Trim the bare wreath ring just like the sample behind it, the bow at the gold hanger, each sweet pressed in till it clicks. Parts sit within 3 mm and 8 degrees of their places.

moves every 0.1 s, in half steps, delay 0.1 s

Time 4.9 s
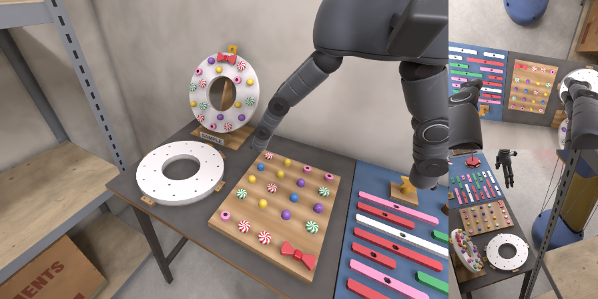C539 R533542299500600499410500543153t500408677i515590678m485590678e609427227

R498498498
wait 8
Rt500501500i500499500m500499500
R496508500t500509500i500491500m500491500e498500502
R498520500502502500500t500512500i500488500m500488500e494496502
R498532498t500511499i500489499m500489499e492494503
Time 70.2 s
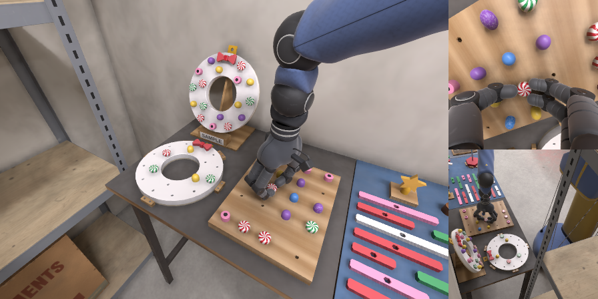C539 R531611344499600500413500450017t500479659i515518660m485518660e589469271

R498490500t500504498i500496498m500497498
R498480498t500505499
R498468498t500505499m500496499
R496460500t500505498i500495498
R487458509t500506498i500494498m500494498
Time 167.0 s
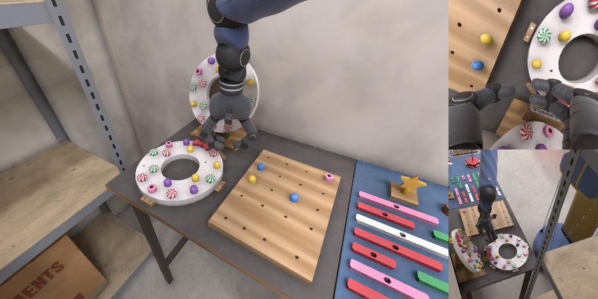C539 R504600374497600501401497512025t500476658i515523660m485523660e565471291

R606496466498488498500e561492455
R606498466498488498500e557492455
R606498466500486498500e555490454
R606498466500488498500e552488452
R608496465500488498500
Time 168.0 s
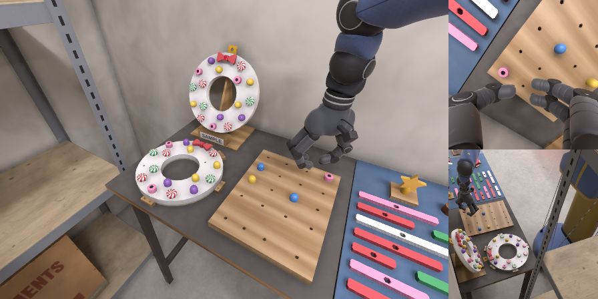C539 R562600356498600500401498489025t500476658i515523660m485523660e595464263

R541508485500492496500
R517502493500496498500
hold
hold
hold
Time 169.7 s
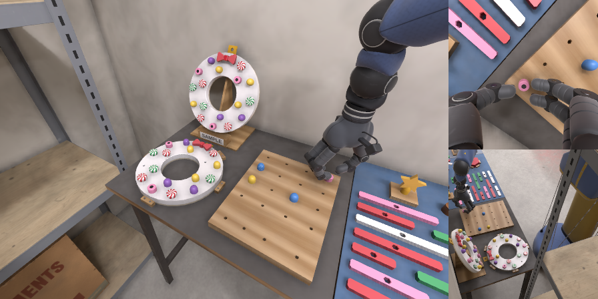C539 R572607353500600500401500483025t500476658i515523660m485523660e598468261

R498514498e495514508
Re494504506
hold
hold
Rt500504500i500496500m500496500
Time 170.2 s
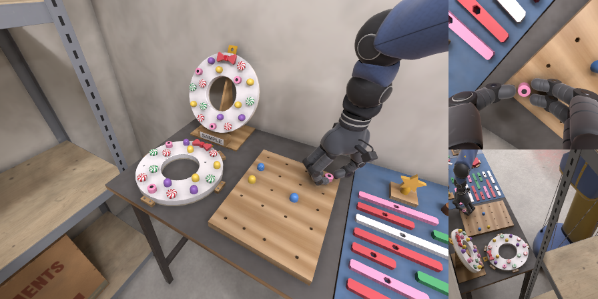C539 R572611353500600500401500483025t500476658i515523660m485523660e597469262

R498498498t500505500i500495500
Ri500495500m500495500
Rt500503500i500495500m500495500
Rt500503500i500496500m500495500
Rt500501499i500498499m500499499
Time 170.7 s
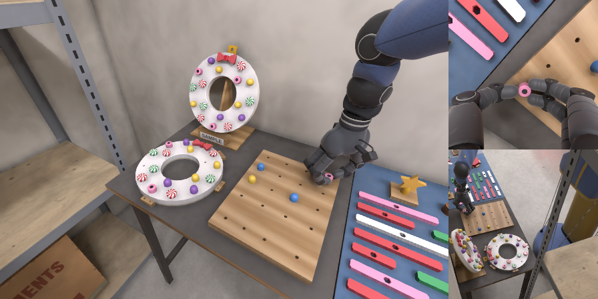C539 R572611353500600500401500483015t500480658i515517660m485518660e598469262

Rt500507495i500494496m500494496
Rt500513491i500489493m500490494
Rt500512493
R498488500t500513494i500488494m500489495
R498478500t500512494
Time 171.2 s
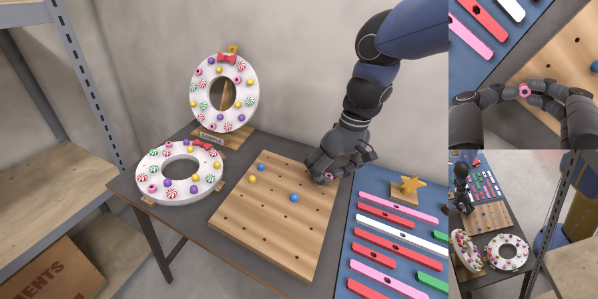C539 R572611353500600500401500483011t500482657i515516659m485516659e598469262

R498468498
R494462498t500511495i500489495m500490495
R482458501t500510495
R466458505500498500500t500509496i500490495m500491496
R443466511498496502500
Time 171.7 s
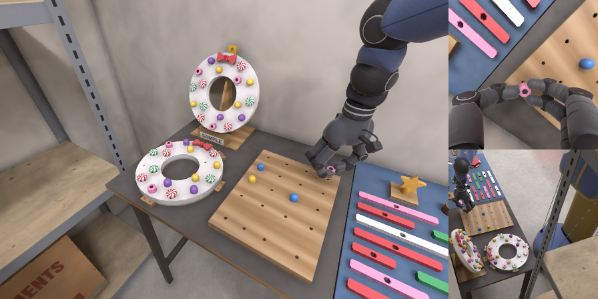C539 R571604354500600500401500483011t500483657i515516660m485516660e598465260

R425476516t500508496i500491495e471496534
R409486519m500492496e463496541
R401492520500498502500e461504543
R397496518500496502500e457508545
R397496520t500507497i500492496
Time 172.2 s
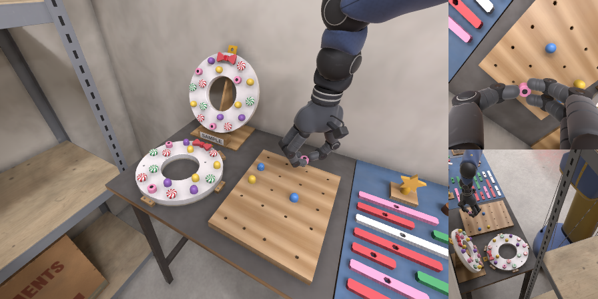C539 R551599358498600500402498481011t500482657i515516660m485516660e591462268

R395498520500498502500
R397498518500498502500
R397496520500496502500
R395496520e442510549
R395498520500498502500e440506547
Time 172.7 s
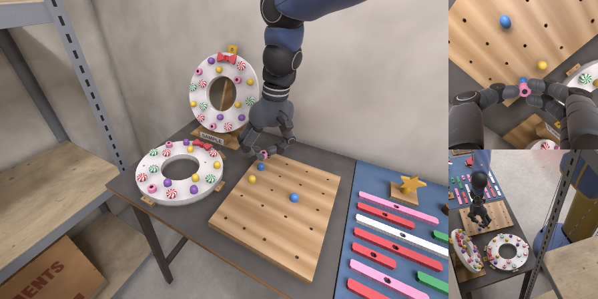C539 R524598364497600500402497478011t500482657i515516660m485516660e578465280

R397498520500498502500
R397498520500496502500
R401498518500496502500
R409500515500498502500
R421500516500498502500e444510532
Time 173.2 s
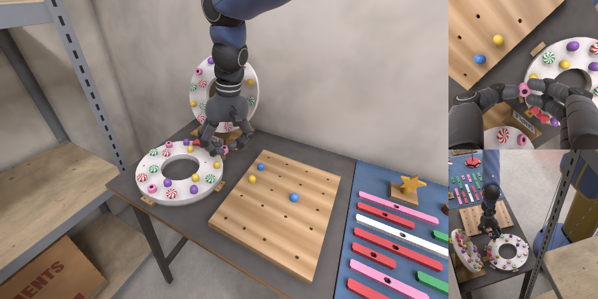C539 R497599369496600499403496476011t500482657i515516660m485516660e562467292

R439504511500498502500e454508526
R456504507e471512516
R480502502e485514509
R494500500
hold
